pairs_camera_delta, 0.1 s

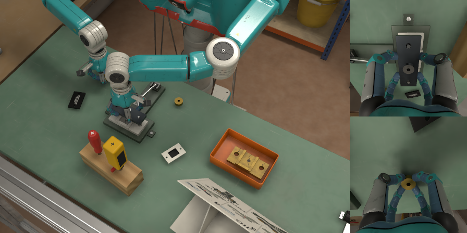R -256 -142 1417, 1 54 84, -13 -83 54, 24, tips 0 -19 122, 19 0 122, 0 18 122, -19 0 122. L -155 -17 1272, 2 55 84, 24 81 -53, 54, tips 0 33 122, 34 0 122, 0 -34 123, -33 0 123. Base. Camera 1130, -2 -54 -84

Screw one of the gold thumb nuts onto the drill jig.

R: position x=-1 y=+1 z=+0 rotation rx=+0.1 ry=+0.0 rz=+0.0 grip=-15 thumb thumb_x=+0 thumb_y=+11 thumb_z=-5 index index_x=-13 index_y=-2 index_z=-6 middle middle_x=+0 middle_y=-15 middle_z=-8 ring ring_x=+14 ring_y=-2 ring_z=-7 | L: position x=+0 y=+4 z=+8 rotation rx=+0.1 ry=+0.2 rz=-0.1 grip=-15 thumb thumb_x=+0 thumb_y=-15 thumb_z=-5 index index_x=-23 index_y=+3 index_z=-8 middle middle_x=+3 middle_y=+23 middle_z=-8 ring ring_x=+22 ring_y=+3 ring_z=-7
